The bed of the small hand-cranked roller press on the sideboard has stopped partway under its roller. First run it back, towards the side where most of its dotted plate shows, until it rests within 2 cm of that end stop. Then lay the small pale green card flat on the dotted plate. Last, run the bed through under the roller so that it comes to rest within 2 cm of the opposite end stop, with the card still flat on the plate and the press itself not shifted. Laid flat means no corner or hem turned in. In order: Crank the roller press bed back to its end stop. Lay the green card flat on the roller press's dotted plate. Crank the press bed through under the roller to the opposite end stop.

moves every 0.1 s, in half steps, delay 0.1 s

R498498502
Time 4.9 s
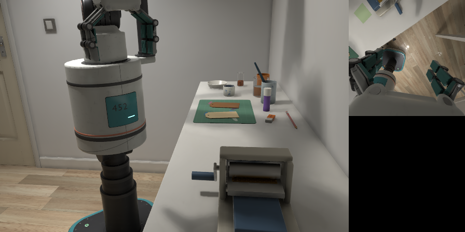C518 R473518410500600500419500442120e443393505

R498502502
R500514502e501518496
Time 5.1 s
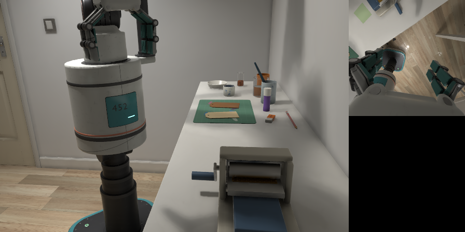C518 R473518410500600500419500442120e443393505

R500530502e502536498
R498542502e501544496
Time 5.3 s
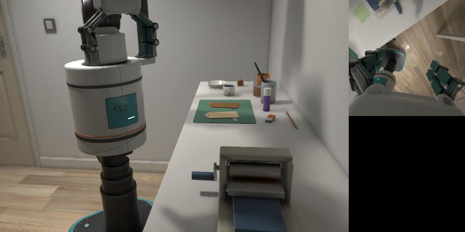C518 R473521410500600500419500442120e443394504

R498548502e504544489
R498544500e502542491
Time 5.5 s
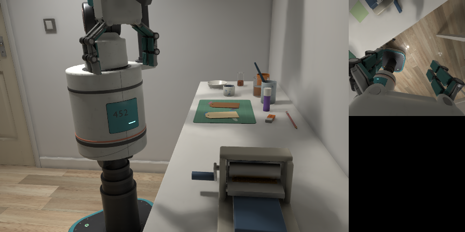C518 R473526410500600500419500442120e443399504

R500536500e501540496
R498534502e502540498
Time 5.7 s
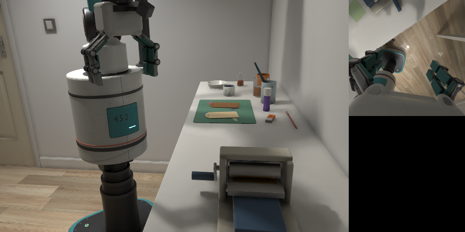C518 R473531409500600500419500442120e444404503

R499536504e500542500
R498538502e502542498
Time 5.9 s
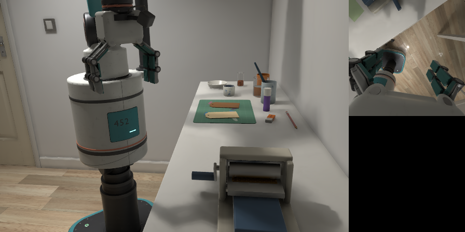C518 R473536410500600500419500442120e444408503

R500536500e502540498
R500526500e500538502
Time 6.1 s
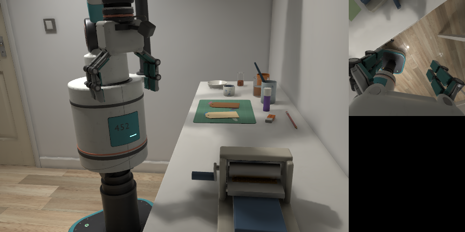C518 R473539410500600500419500442120e444413504

R498512502e497526507
hold
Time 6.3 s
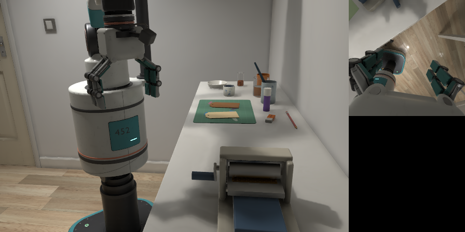C518 R473543409500600500419500442120e443417504

hold
hold
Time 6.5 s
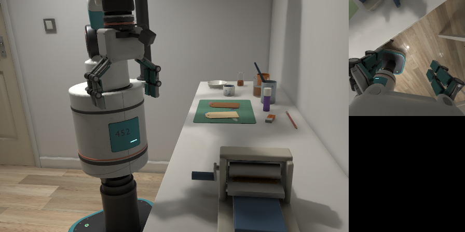C518 R473543410500600500419500442120e443418505

hold
R519500492500486500460
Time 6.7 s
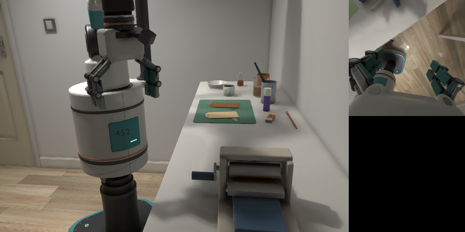C518 R473543410500600500419500442120e443418505

R539502481500472500460
R555506472500466500460
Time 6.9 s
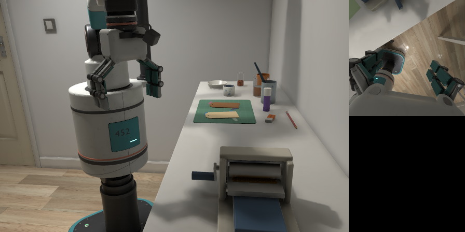C518 R475543408500600500423500436119e444418504

R563506468500466500460
R572508464500466500460
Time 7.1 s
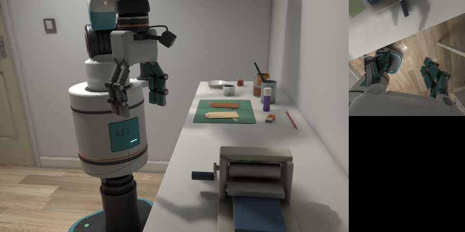C518 R482544405500600501432500426083e447420500

R577514461498466498460
R577522461498466498500
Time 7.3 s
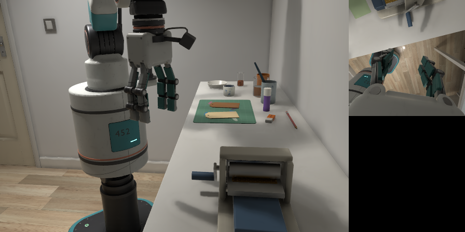C518 R490545400499600501443500418071e450422495

R572530462500468498500
R564544466500466498500
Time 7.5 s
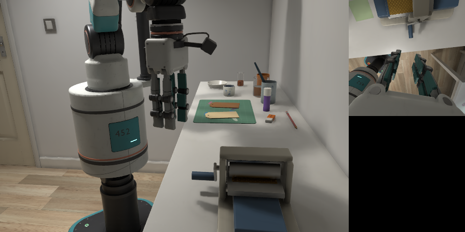C518 R499549396500600500454500411039e455425489

R555556472500466498500
R539560481500468500500
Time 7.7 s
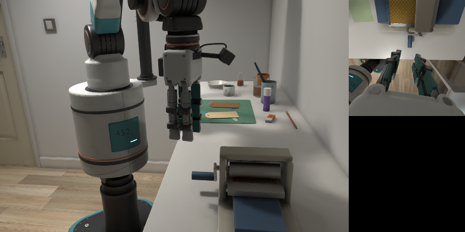C518 R506554392500600500466500406040e459430483

R520558489498470500500
R507546496498482498500
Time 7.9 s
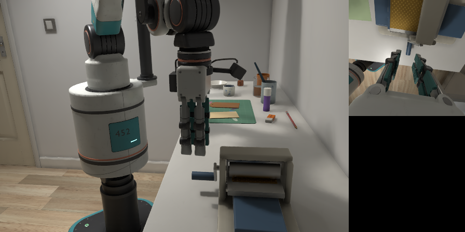C518 R510562390499600500478500403040e463434478

R502532500
R498516502
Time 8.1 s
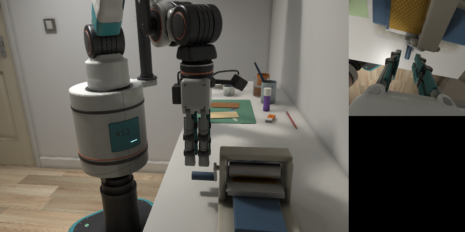C518 R511567389500600500483500401040e465437475

hold
hold
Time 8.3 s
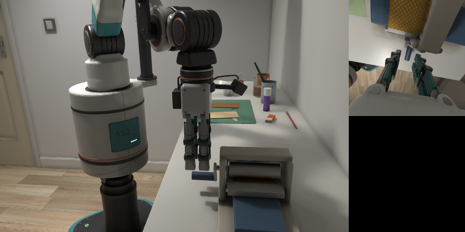C518 R511568390500600500483500402040e466438474

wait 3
R498496500
hold
